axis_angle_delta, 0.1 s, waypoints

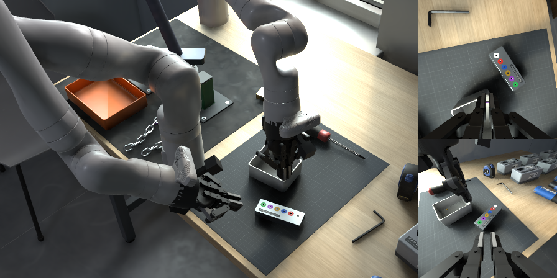R 182 -487 89, 73 27 -62, 33 -95 -3, 11. L 293 -383 76, 5 -17 -98, -80 -59 6, 5. Camera 286 -1185 981, -13 69 -71, 99 11 -8

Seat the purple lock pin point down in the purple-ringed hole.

right position: 0.0 0.0 0.0
left position: 2.3 -7.7 -1.4; rotation: -0.57 -0.41 -0.71 17.7; gripper: 0.6
